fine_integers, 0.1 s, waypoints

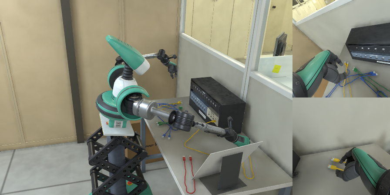R 713 -312 816, 33 50 -81, 86 -51 3, 14, tips 15 26 124, 15 67 126, 6 43 74, -10 40 66, -21 39 60. L 491 346 1056, 14 -17 -98, -76 -65 0, 14, tips 15 -26 125, 15 -67 126, 7 -43 74, -10 -40 66, -21 -39 60. Base. Camera -210 -1549 1776, 22 88 -41, 97 -24 0
71329,-31172,81576,-23792,-13670,-8038,1354,1493,2647,12425,1512,6690,12567,649,4312,7381,-985,4034,6600,-2104,3941,5950,49056,34614,105646,27550,-12731,3031,1415,1497,-2613,12465,1535,-6720,12569,661,-4337,7414,-973,-3995,6585,-2139,-3881,5965,0,0,0

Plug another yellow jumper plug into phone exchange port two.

72057,-30324,80576,-23736,-13698,-8080,1337,1464,2649,12425,1494,6683,12566,643,4306,7383,-990,4036,6532,-2076,3944,5953,49045,34624,105646,27550,-12730,3029,1429,1565,-2577,12464,1522,-6695,12567,652,-4360,7362,-975,-3994,6555,-2124,-3895,5911,13,-40,3
